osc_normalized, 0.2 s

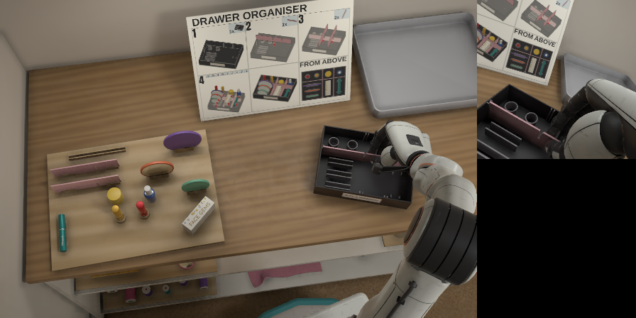R 483 -313 46, 17 18 -97, 87 -50 6, 0, tips 22 58 175, 29 79 177, 6 77 175, -14 57 94, -31 56 85. Base. Camera 55 246 1391, 38 -15 -91, -39 -92 -1

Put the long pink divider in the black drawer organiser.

[0.000, 0.000, 0.000, 0.000, 0.000, 0.000, 0.91, -0.006, -0.075, 0.025, -0.006, 0.032, 0.006, -0.002, 0.026, 0.006, 0.000, 0.000, 0.000, 0.000, 0.000, 0.000, 0.000, 0.000, 0.000]
